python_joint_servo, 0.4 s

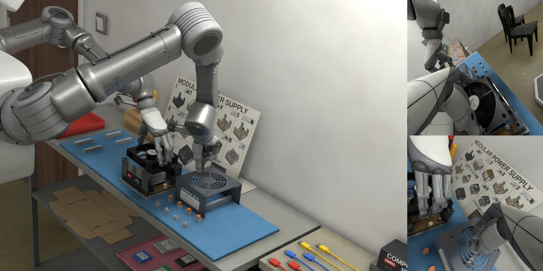R joints 117 44 -142 99 -131 7 -90, 645 -174 131, 0 0 -100, 87 49 0, 5, tips 16 35 134, 17 65 135, 7 47 80, -11 44 71. L joints 88 44 -95 107 103 -34 -18, 578 -6 124, -3 2 -100, 0 100 2, 104, tips 8 18 130, 25 -118 133, 6 -115 133, -11 -115 131. Torso joints 782. Base. Camera -435 -1270 922, 64 65 -41, 74 -67 9
right.servo_j([2.038, 0.767, -2.482, 1.728, -2.288, 0.118, -1.572])
right.gripper.move(0.005)
right.move_thumb(0.016, 0.035, 0.134)
right.move_index(0.017, 0.065, 0.135)
right.move_middle(0.007, 0.047, 0.080)
right.move_ring(-0.011, 0.044, 0.071)
left.servo_j([1.541, 0.773, -1.658, 1.872, 1.793, -0.587, -0.321])
left.gripper.move(0.104)
left.move_thumb(0.008, 0.018, 0.130)
left.move_index(0.025, -0.118, 0.133)
left.move_middle(0.006, -0.115, 0.133)
left.move_ring(-0.011, -0.115, 0.131)
torso.move(0.782)
base.move(0.000, 0.000, 0.000)

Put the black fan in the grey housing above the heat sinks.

right.move_index(0.016, 0.065, 0.135)
right.move_middle(0.006, 0.047, 0.080)
right.move_ring(-0.011, 0.044, 0.070)
left.servo_j([1.533, 0.772, -1.660, 1.872, 1.783, -0.577, -0.322])
left.gripper.move(0.103)
left.move_thumb(0.010, -0.002, 0.134)
left.move_index(0.024, -0.111, 0.135)
left.move_middle(0.006, -0.113, 0.133)
left.move_ring(-0.011, -0.111, 0.132)
